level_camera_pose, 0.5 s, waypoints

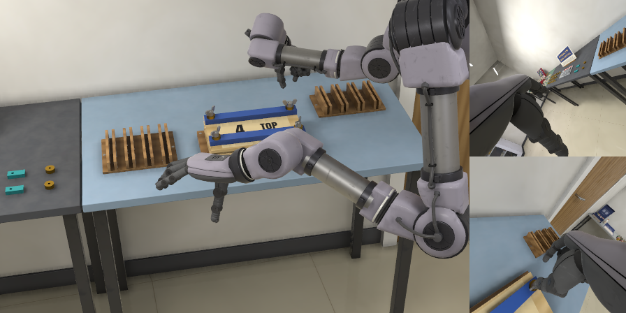R 122 1094 1849, -3 100 1, 79 2 61, 19, tips 17 23 124, 23 71 126, 5 43 74, -11 40 66, -27 38 59. L -112 954 1172, -46 89 -7, 77 36 -52, 96, tips 15 12 123, 26 -105 124, 5 -106 125, -16 -106 122, -40 -102 103. Base. Camera 1264, -2 59 81, 100 3 0
R530774712497600501579502561019t500500500i500500500m500500500r500500500l500500500 L472739543454589493577536448096t500500500i500500500m500500500r500500500l500500500 B500500500

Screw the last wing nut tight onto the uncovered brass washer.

R532761717492600505507495600048t499478500i502520500r500500499 L472738543
